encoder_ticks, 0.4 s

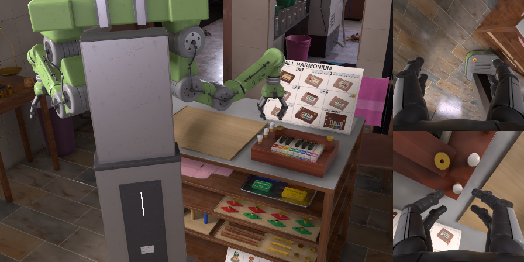R joints 64 -4 53 63 115 152 -28, 262 -589 906, -4 1 -100, 19 98 0, 51, tips 18 -34 146, 18 33 147, -18 33 147, -18 -34 147. L joints 25 -32 83 66 74 -164 139, 399 348 963, 0 0 -100, 0 -100 0, 126, tips 18 74 147, 18 -74 147, -18 -74 147, -18 74 147. Torso joints 736. Base. Camera -1388 -15 1715, 88 -13 -45, -16 -99 -4
2779,2008,2655,2765,3355,3775,1734,51,18,-34,146,18,33,147,-18,33,147,-18,-34,147,2337,1686,2996,2804,2890,185,3624,126,18,74,147,18,-74,147,-18,-74,147,-18,74,147,736,0,0,2048

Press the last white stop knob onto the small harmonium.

2779,1920,2867,2688,3255,3900,1627,70,18,-42,146,18,43,147,-18,43,147,-18,-43,147,2338,1686,2996,2804,2890,185,3623,126,18,74,147,18,-74,147,-18,-74,147,-18,74,147,736,0,0,2048
